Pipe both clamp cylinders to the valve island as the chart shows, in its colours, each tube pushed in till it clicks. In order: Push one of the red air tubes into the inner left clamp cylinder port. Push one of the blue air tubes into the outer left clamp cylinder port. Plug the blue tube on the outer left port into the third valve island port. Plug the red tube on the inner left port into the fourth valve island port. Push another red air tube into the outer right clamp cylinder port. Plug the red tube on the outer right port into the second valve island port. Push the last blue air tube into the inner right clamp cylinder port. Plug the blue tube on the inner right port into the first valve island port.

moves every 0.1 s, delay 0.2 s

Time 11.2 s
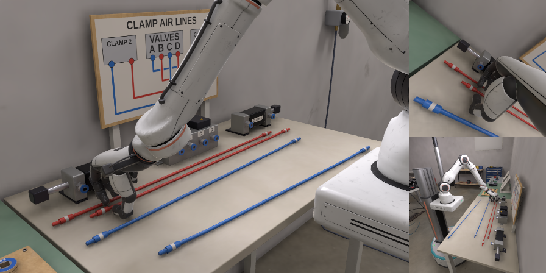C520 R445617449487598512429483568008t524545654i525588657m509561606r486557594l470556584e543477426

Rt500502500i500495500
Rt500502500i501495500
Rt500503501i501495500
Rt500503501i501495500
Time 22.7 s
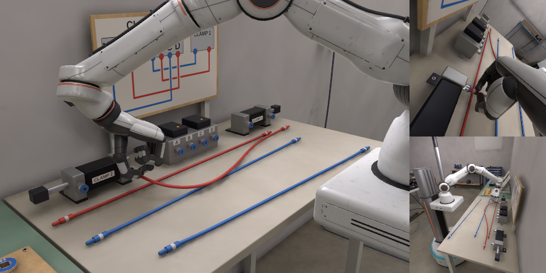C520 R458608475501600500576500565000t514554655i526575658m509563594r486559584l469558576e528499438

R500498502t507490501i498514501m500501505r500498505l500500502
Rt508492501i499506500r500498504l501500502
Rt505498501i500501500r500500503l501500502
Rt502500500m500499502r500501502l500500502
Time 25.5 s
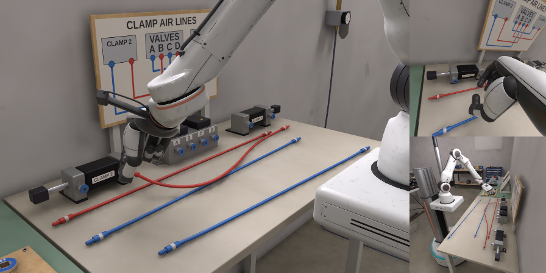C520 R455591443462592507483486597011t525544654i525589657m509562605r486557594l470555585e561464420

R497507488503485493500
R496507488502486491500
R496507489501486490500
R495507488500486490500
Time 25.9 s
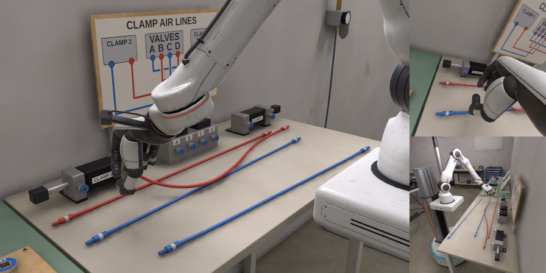C520 R454595436470595504459483590011t525544654i525589657m509562605r486557594l470555585e560464419

R496509489500487489500
R496509489500488489500
R497510490499489490500
R497510491499489491500
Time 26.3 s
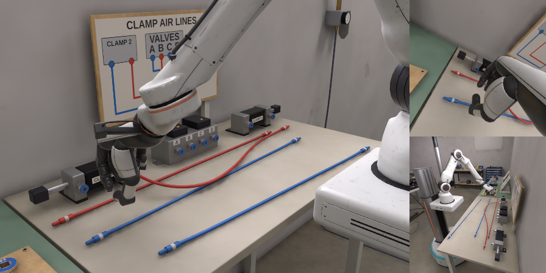C520 R453599431487599501439491579011t525544654i525589657m509562605r486557594l470555585e558466420

R498511491499491493500
R498512491499493496500
R499513492500495499500
R500513493500498500500
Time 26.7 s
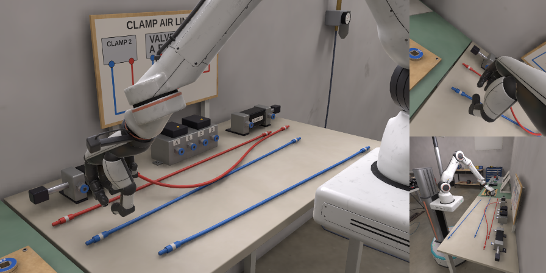C520 R452604426499600500427499569011t525544654i525589657m509562605r486557594l470555585e554468420

R500508495
hold
hold
hold
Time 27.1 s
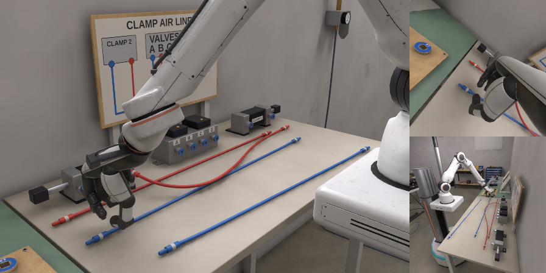C520 R451609424500600500425500567011t525544654i525589657m509562605r486557594l470555585e550471418

R501505501
R500511502500501500500
R500514502
R500513502500501500500
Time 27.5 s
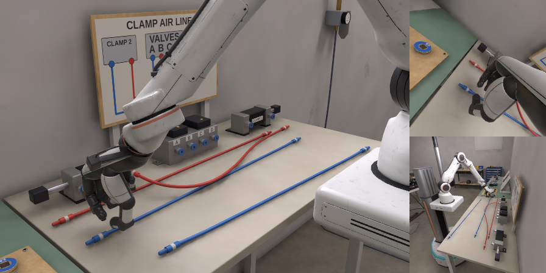C520 R451611424500600500426500567011t525544654i525589657m509562605r486557594l470555585e550472418

R501511501
R501509500
R501506500500500501500
R501505500
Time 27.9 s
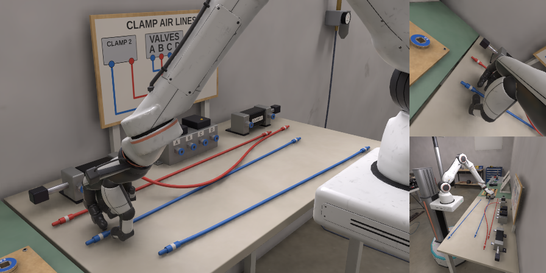C520 R451617425501600500427501568011t525544654i525589657m509562605r486557594l470555585e546475418

hold
hold
R502501500t500503499i500499500
R502500500t500510496i501492497m500500496r500501497l500501497
Rt502518493i503484493m500499495r500500496l501500496
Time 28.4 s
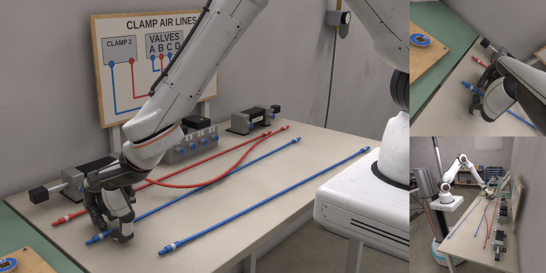C520 R451618425499600500427500568010t525544654i525588655m509562605r486557594l470555585e545476418

R501499500t502520491i503481491m500500495r500500496l501501496
R501498500t502515494i503486494m500500495r500500496l501501496
Rt501511496i502490496m500500495r500501496
Rt501508498i501492498m500500496r500501496l501501497
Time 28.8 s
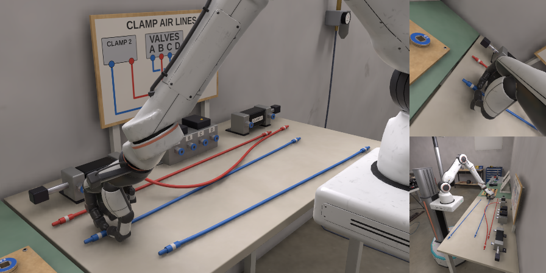C520 R451618425500600500427500568000t525555651i527579652m509561600r486557590l470556580e545476418

Rt500505499i500494499m500500496r500501496l500501497
Rt500506498i500493498m500500496r500501496l500501497
Rt501508497i502491497m500500496r500501496l500501497
Rt501511495i502489495m500501497r500501496l500501497
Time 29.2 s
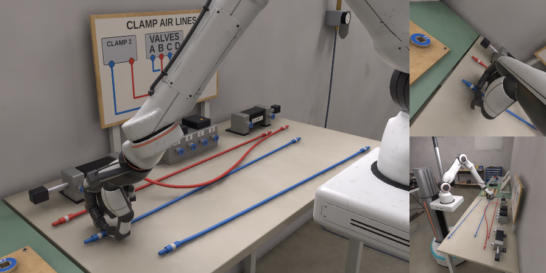C520 R451618424500600500427500568000t525556653i526579655m509561594r486558584l470558576e545476418

Rt502513494i503487494m500502498r500501497
R502498500t502516492i503485492m500502498r499502498l500501498
R502496500t502518491i503482491
R501491500m500501499r499502499
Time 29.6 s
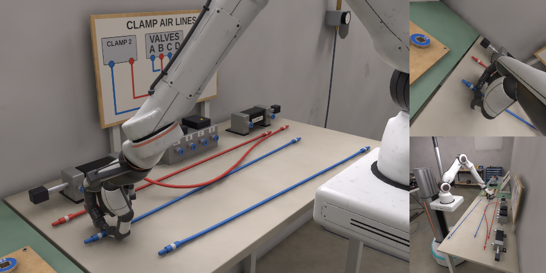C520 R451617425500600500427500568000t526556653i528578655m509563590r486559580l469559573e545476418

R500486500500501500500t500514493i499487493m500501498r500502498l500500499
R501483501499505501500t501511495i502490495
R502483501499508502500t501510495
R502484501499512504500t501512494i502489494m500500501r500501500
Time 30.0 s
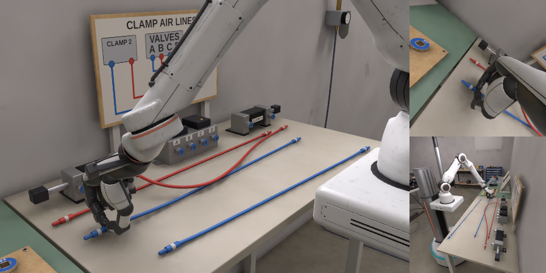C520 R451613425499600500428500569000t525556654i526578656m509564588r486561579l468560571e547474418

R502487501498515505500t501514493i502487493l501500501
R502489502497516505500t502516491i503485491r500500501
R501490502497516505500t502518490i503483490
R501490502497517504500t502520488i502481488
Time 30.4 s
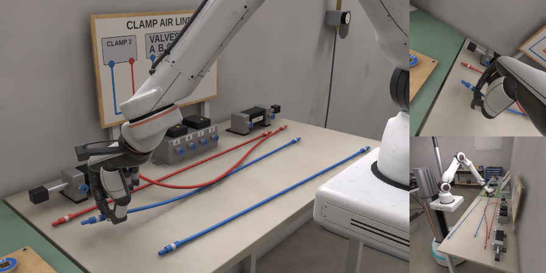C520 R451607425493600497443498582000t525556655i526578657m509565588r486562578l468560572e550471417

R501491503497517503500t500520489i499482489
R500492504497516502500t500517491i500484491m500499501r499500501l501499501
R500493505497516501500t501515492i502485492m500499503r500499502l501499502
R499494507496517500500l501499502
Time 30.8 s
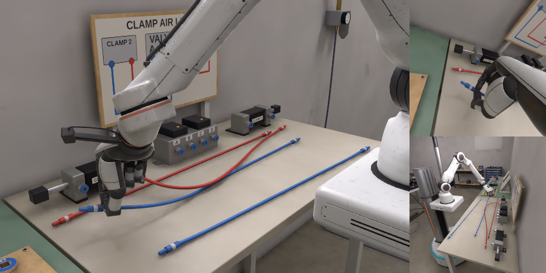C520 R451603426485599495466500594000t524556655i526578657m509565589r486561579l469560572e551471416

R499495508496517499500t502516491m500499503r500499502
R499498508496516498500t502517491i503484491
R499499508496517498500t502518490i503484490m500500501
R499500509496517499500t502516491i503485491
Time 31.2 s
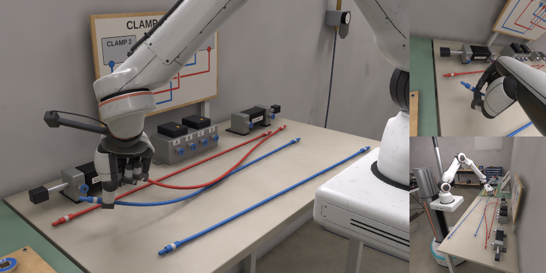C520 R450601429484598493491506599000t524556655i526578657m509563592r486560582l469559574e549473417

R499500509497516499500t499514493i498487493l501500501
R499502509497516498500t497510494i492492495m500500502r500499501l501499502
R499502508496517498500t498507496i493495497m500499503r500499502
R499503508496517498500t502506497m500499504r500499503l501499503
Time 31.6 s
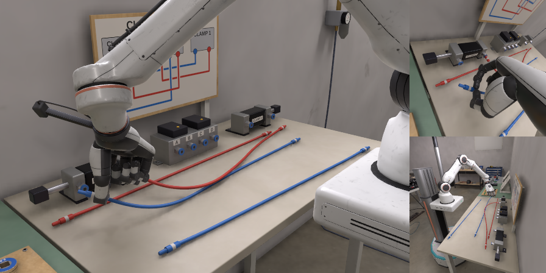C520 R449601433484598492517511598000t525556655i531577657m509563592r486560582l469558575e544477418

R499503508497516497500i501493496r500499503
R499504508497516497500t503508496m500500502
R498504507497516498500t503509496i501492496l500500501
R498504508497516498500i501491495
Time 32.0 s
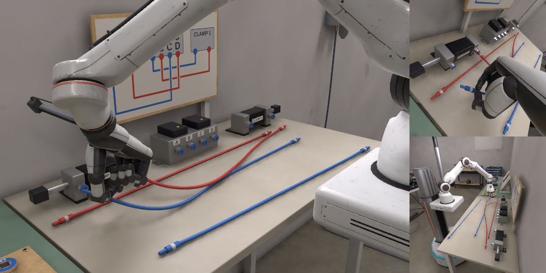C520 R448603436485598491542515590000t522556655i527577657m509562597r486558586l470557578e538483420

R497504508497515498500t504510495
R497504508498513499500
R496503507498511500500t504511494i502490494
R496503506498508500500t504512494i502489494m500500499r500500499l501500499
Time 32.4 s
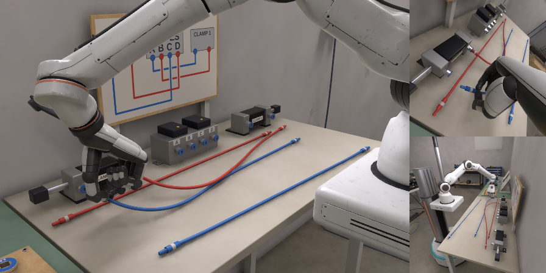C520 R446605440486599490563517576000t522556655i526577657m509562597r486558586l469557578e532491423

R495503508499505500500r500501499
R495503507t504513494i502488493m500500498r500501498
R495501506m500501497r500501497l500501498
R498500503t504512494i502489494m500500496r500501496l500501497
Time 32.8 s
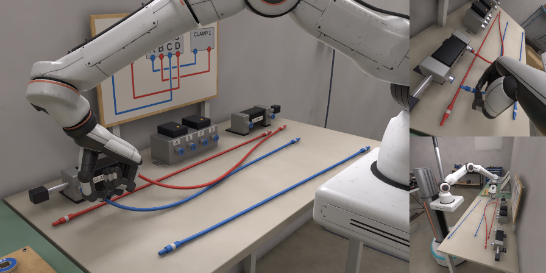C520 R444607443486598490571517569000t522556655i526577657m509562596r486559586l470557578e528496426

Rm500500496l500501497
Rm500501496r499501497l500501497
Rt505513493i503488493r499501497l500501498
R501499500499501500500t505516492i503485491
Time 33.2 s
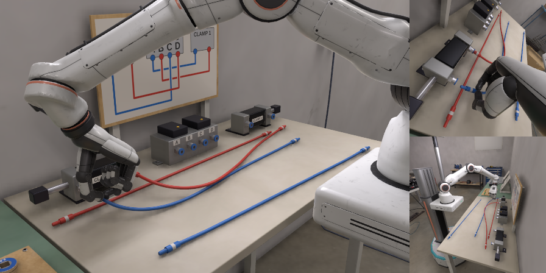C520 R443608444485598490570518569000t521556655i526577658m509562592r486560582l469558574e527498426

R500499501495504500500t505517491i503484490r500501499
R500499502492506501500
R499498503490506501500t504514492i502487492
R499498501489506501500t503512494i500489494m500500499l501500499
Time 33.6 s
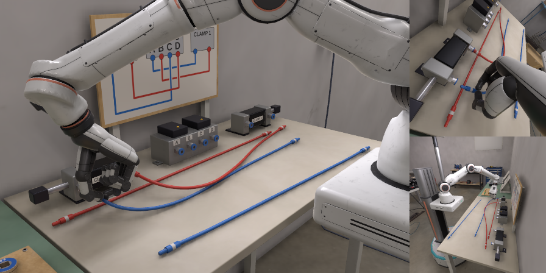C520 R442608444485598486573521565000t523556655i528577658m509564590r486561580l469559573e527499427

R500498502489506501500t504514492i501486492
R500498502489506501500t505517491i503484491
R500498503489506500500t504514492i502486492r500501499
R500499503489506500500t504512494i501489494
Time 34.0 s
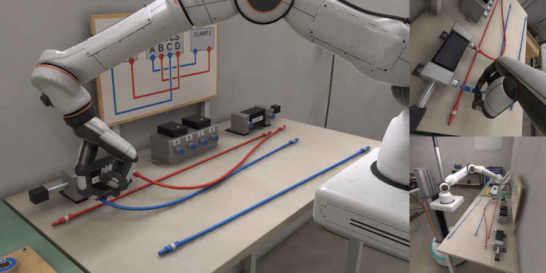C520 R441607444482594472578531554000t522556655i527577658m509564589r486561580l469559572e527500433

R500499502493504501500i500489493
hold
R501498499t504514493i502487493
hold
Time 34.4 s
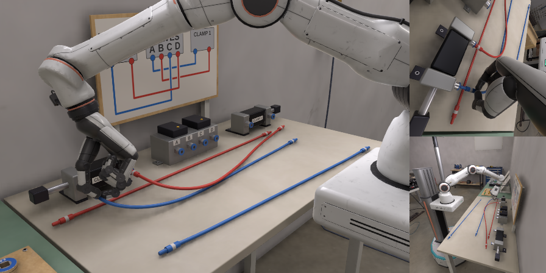C520 R441607444480590462582537544000t521556656i526577658m509564589r486561579l469559572e526502438

Rt505516491i503485491
Rt506518490i504483490
Rt506521488i504480487
R501499501t506524486i505478485
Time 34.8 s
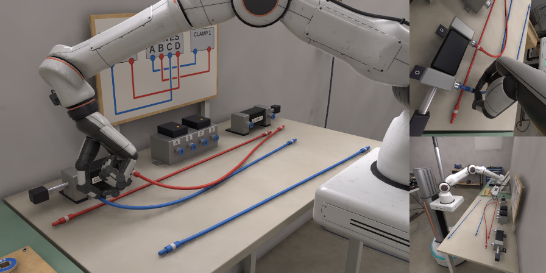C520 R441607444480590462582537545000t521556656i526577658m509564589r486561579l469559572e526501438

R500499502i505477485
R500499502t506525485
R500499502
R499498502
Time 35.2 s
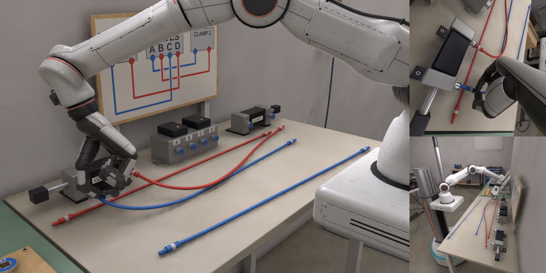C520 R440607445480590462581537545000t521556656i526577658m509564589r486561579l469559572e526502438

hold
R500499501
R499500502t506523487i504479486
Rt507525485i505477484
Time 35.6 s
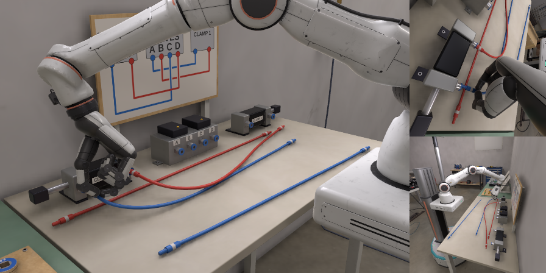C520 R440607445480590462582537545000t521557656i526577658m509564589r486561579l469559572e526503438

Rt506523486i504478485
Rt506520488i504480488m500500501r499500501l500500501
Rt505518490i503483490m500500502r499499501
Rt505515492i503485492m500500503r500499502l501499502
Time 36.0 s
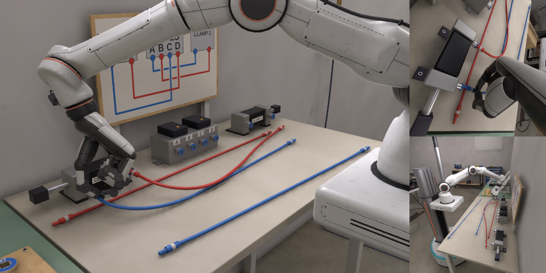C520 R440608445480590462582537545000t522557656i527577658m509564589r486561579l469559572e525503438

R503498499t504512493i502488493m500499504r500499503l501499503
R504497498t503509495i500490495m500499504r500499504l501499504
R504497498t502510494i499490494m500499504r500499504
Rl501499502
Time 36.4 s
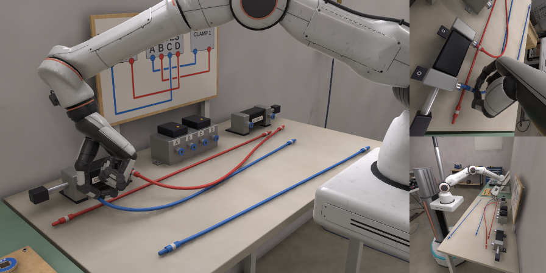C520 R440607445480590462581537545000t522557656i528577658m509563593r486560582l469558575e526503438

Rt504511494i501489494m500500502r500499501
Rt504512493i501488493
Rt504513493
Ri502487493
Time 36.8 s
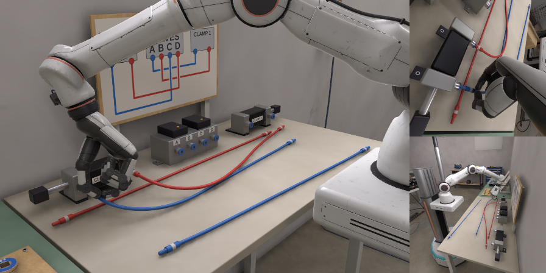C520 R441607444480590462582537545000t522556656i527577658m509562596r486559585l469557577e526501438

R500498500t505514493m500500499
Rt505515492i503486492r500500499
R500498501
R499499502t505516491i503485491m500500499r500501498l500501499
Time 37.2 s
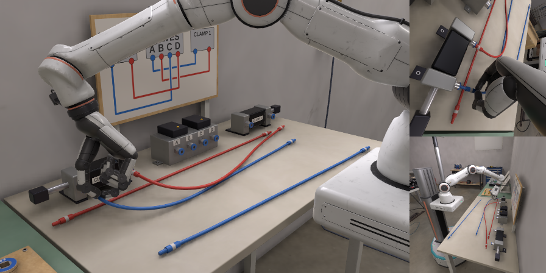C520 R440607444480590462581537545000t521556656i526577658m509562596r486559585l469557577e526502438

R499499502m500501498r500501498l500501498
R500499502t505517491i503484491m500501497r500501498
R500499502t505514492i503487492m500501496r500501497l501501497
R500499501t505516491i503485491r500501497
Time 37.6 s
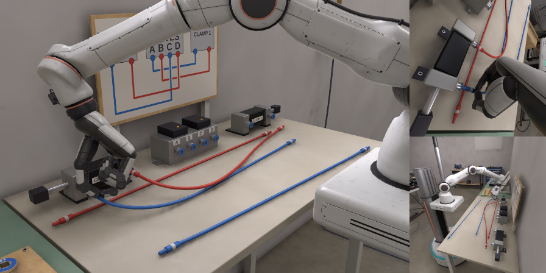C520 R440607445480590462582537545000t521556656i526577658m510563594r486560584l469558576e526503438

Rt505518490i503483490m500500498l500501498
Rt505519489i503482489r499501498
Rt506518490i504483490m500500499
Rt506520488i504481488
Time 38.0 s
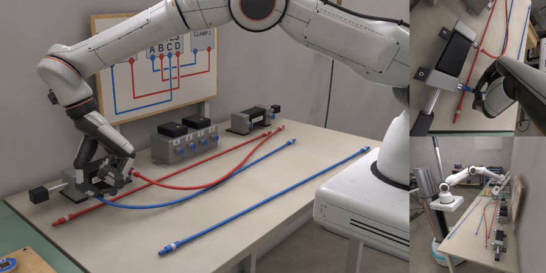C520 R439607446480590462582537545000t521556656i526577658m510563590r486560581l469559573e525503438

Rt506521488
Ri504480487
Rt506522487
Rt506523487i504479486
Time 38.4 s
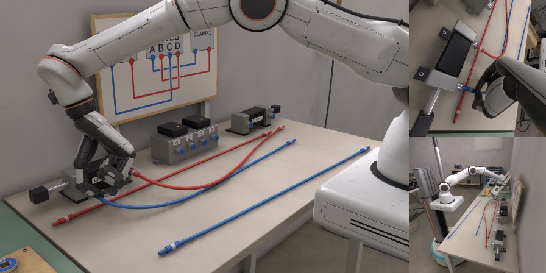C520 R439607445480590462582537545000t521556656i526577658m510564590r485561580l469559573e525503438

R499498502m500500501
R497498505499499499500t506524486i504478485
R497499506t506524485i504477485
R496499507i505477484m500500499
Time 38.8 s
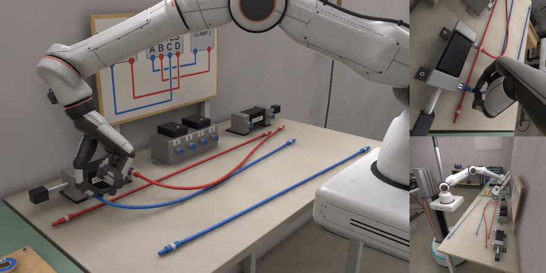C520 R439607446480590462581537545000t522557656i527577658m510564590r485561580l469559573e525504439

R495499506t507525485i505476484
R495499507
R495498509t507523486i505478486
R494498510t506520488i504480487m500500501
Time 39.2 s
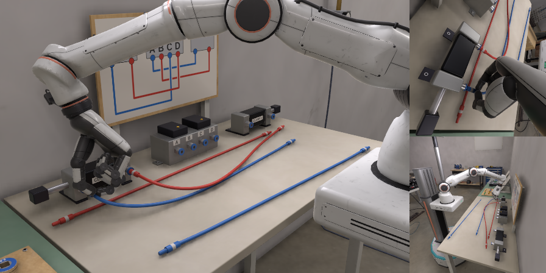C520 R437607447482590461582536545000t521557656i526577658m510564590r485561580l469559573e524508440

R494498510t506517490i504482489m500500502r500500501l501499501
R496499508t505515491i503485491m499500503r500499502l501499502
Rt505512493i503488493m499499504r500499503l501499503
Rt505508495i502490495m500499504r500499504l501499503
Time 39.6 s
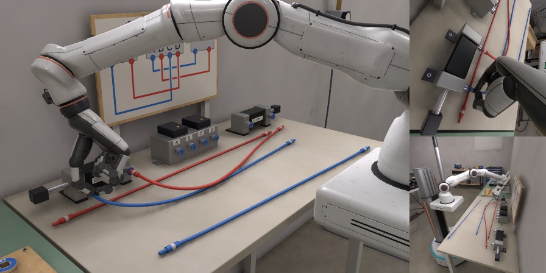C520 R436607448482590461582536545000t520557657i526578659m510563591r485561580l469559573e523511440

Rt505507496i502492496m500499505r500499504l501499504
Ri501492496m500500505r500499504l501499504
Rm500500503
R500498503t506503497i501495496m500500503r500499502l501500502
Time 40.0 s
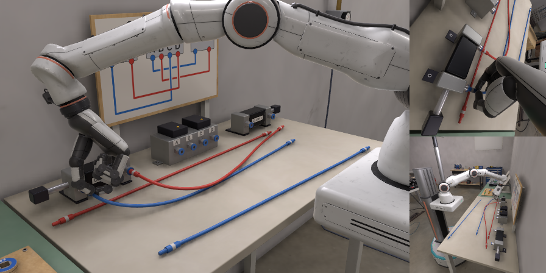C520 R436607448481590461582536545000t519558656i526578659m509562596r486559585l469557578e523511440

R502499499t506495498i500503497m500500503r500500503l500500502
R502499499t505488500i499510498m500500503r500500503l501498504
R501498500t504486502i498511499m500500503r500500503
Rt504487502i498509500m500500503r500500503l500500502
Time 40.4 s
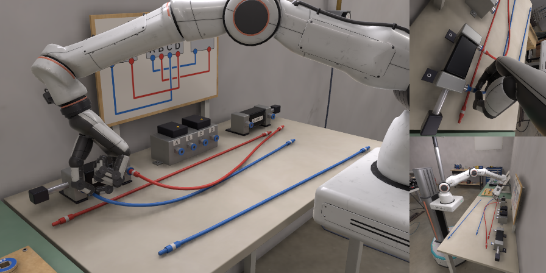C520 R436607448481590461582537545000t521556654i526579656m509562600r486558589l469557581e523510440

R502499500t501496499i499503500m500500503r500499502l500500502
Rm500500503r500499502
R502498500l501500501
R504492502
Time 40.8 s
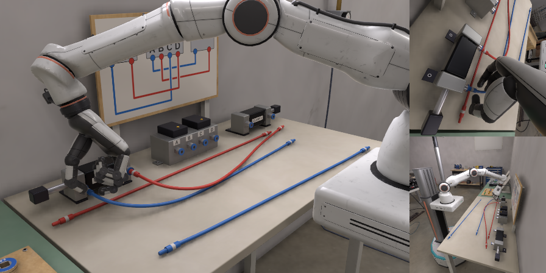C520 R436607448481590461581536545011t525543655i525589656m509562604r486558593l469555584e523510440

R508484505t500501500
R515476510500501500500
R523472515501503501500
R529474519502505504500
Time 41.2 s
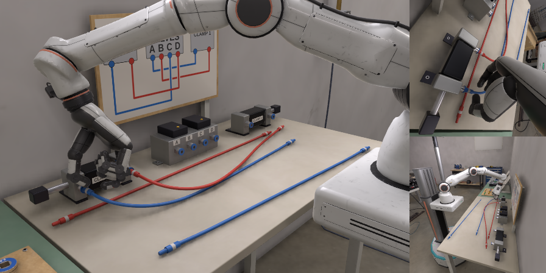C520 R438602450481590461582537545010t525544655i525589657m509562605r486557593l470555585e525506440

R534480521503507506500
R537486523504508507500
R540491524505509508500
R543494526506510509500
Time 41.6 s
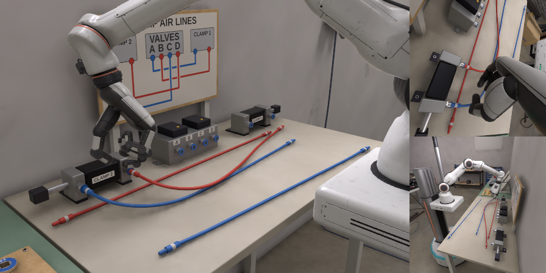C520 R450593458470589466582542539010t525544655i525589657m509562605r486557593l470555585e537486442

R544495527506511510500
R546494528506512510500
R545495527506512508500
R544496527506513506500
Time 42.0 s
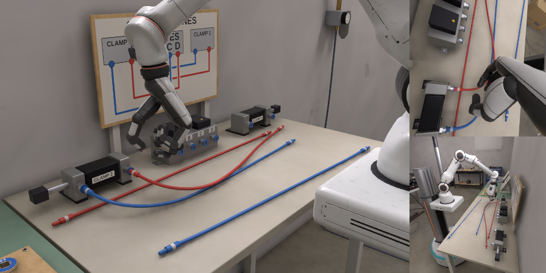C520 R467591471451585480579553529010t525544655i525589657m509562605r486557593l470555585e556468443

R544495527505514504500
R544495528504515501500
R543495528503515499500
R541496528502515497500
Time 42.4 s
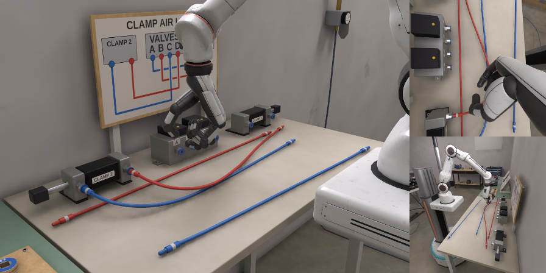C520 R486588485440580497578560517010t525544655i525589657m509562605r486557593l470555585e574459441

R541498529502516496500
R540501529501515496500
R541504530501516496500
R540506530501516495500
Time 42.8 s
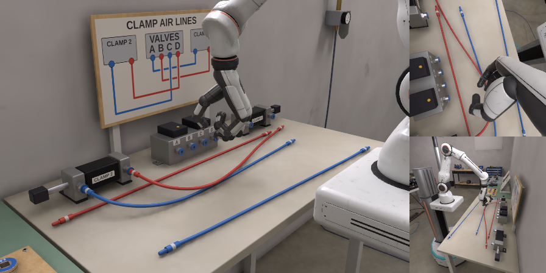C520 R504588498443581513582558500010t525544655i525589657m509562605r486557593l470555585e583456441

R538508529500515494500
R537509530498515492500
R535508530496515490500
R533507529494514489500
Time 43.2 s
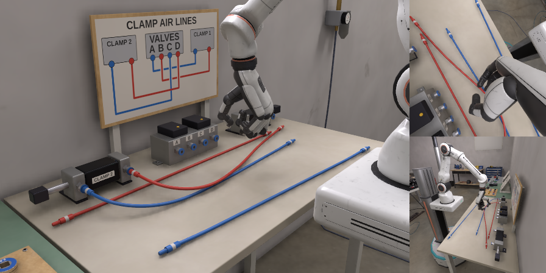C520 R522591512452584524583552481010t525544655i525589657m509562605r486557593l470555585e585456445

R532508529492512488500
R530508528491511488500
R529507527490511488500
R530507528490510489500
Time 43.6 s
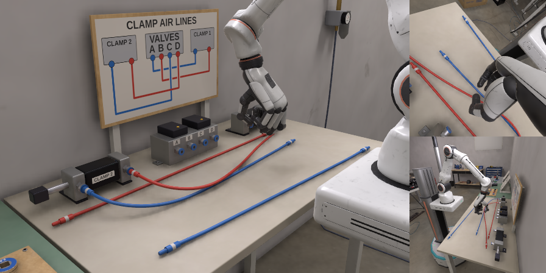C520 R537595525471593522584536460010t525544655i525589657m509562605r486557593l470555585e580460456

R530509529490509489500
R531511529489509489500
R529514527490508491500
R527516524493507493500
